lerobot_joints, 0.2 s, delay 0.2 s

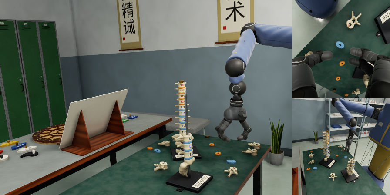R joints 103 33 -118 137 -67 -13 143, 522 -117 121, 9 4 -100, 68 72 9, 44, tips 0 -34 159, 15 32 160, -15 32 160. Torso joints 643. Base. Camera 55 1116 596, 62 -77 -18, -79 -61 -7
{"j1.pos": 103.3, "j2.pos": 33.2, "j3.pos": -117.8, "j4.pos": 136.6, "j5.pos": -66.8, "j6.pos": -12.5, "j7.pos": 142.6, "grip.pos": 29, "thumb_x.pos": 0.0, "thumb_y.pos": -34.1, "thumb_z.pos": 158.5, "index_x.pos": 15.2, "index_y.pos": 32.3, "index_z.pos": 160.1, "middle_x.pos": -15.2, "middle_y.pos": 32.5, "middle_z.pos": 160.1, "t1.pos": 643.3, "forward.pos": 0.0, "left.pos": 0.0, "turn_left.pos": 0.0}

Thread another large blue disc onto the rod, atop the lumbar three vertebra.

{"j1.pos": 103.3, "j2.pos": 34.0, "j3.pos": -118.8, "j4.pos": 135.8, "j5.pos": -65.6, "j6.pos": -19.3, "j7.pos": 125.0, "grip.pos": 29, "thumb_x.pos": 0.0, "thumb_y.pos": -34.0, "thumb_z.pos": 158.5, "index_x.pos": 15.2, "index_y.pos": 32.1, "index_z.pos": 160.0, "middle_x.pos": -15.2, "middle_y.pos": 32.1, "middle_z.pos": 160.0, "t1.pos": 644.4, "forward.pos": 0.0, "left.pos": 0.0, "turn_left.pos": 0.0}
